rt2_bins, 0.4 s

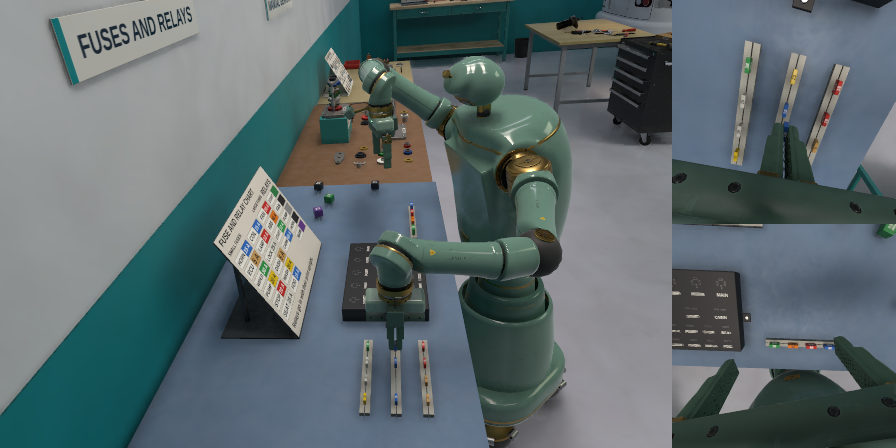R 411 -26 258, 0 0 -100, 0 -100 0, 110. L 534 529 78, 2 1 -100, -97 26 -1, 4. Base. Camera 724 1247 765, -11 -87 -48, -98 17 -8

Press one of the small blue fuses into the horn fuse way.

0 128 128 128 128 128 128 0 107 60 135 128 128 128 255 128 128 128
